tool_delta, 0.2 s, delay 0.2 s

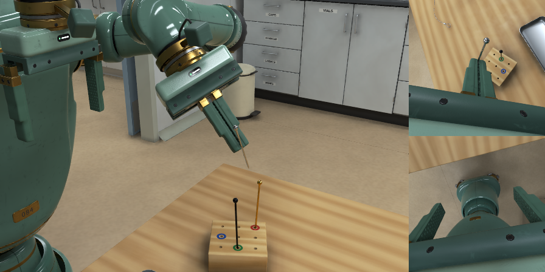R -192 221 559, 0 100 0, -55 0 -83, 110. L 40 261 556, 53 74 -42, -84 42 -33, 1. Camera 430, -1 41 91, 100 2 0

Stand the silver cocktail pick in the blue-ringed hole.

R500500500 L494533511495518472499
